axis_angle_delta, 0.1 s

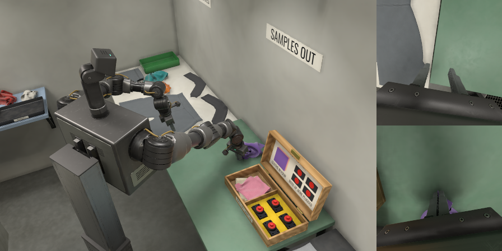R 694 -216 17, 20 0 -98, 5 100 1, 2. L 598 185 147, 25 0 -97, -55 -82 -14, 46. Base. Camera -523 -954 1376, 59 53 -61, 61 -79 -9

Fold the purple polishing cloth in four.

right position: -0.2 0.3 0.4; rotation: 0.03 -0.57 -0.82 1.2; gripper: 0.0
left position: 0.0 0.0 0.0; rotation: 0.33 -0.29 -0.90 1.1
base: 0.0 0.0 0.0
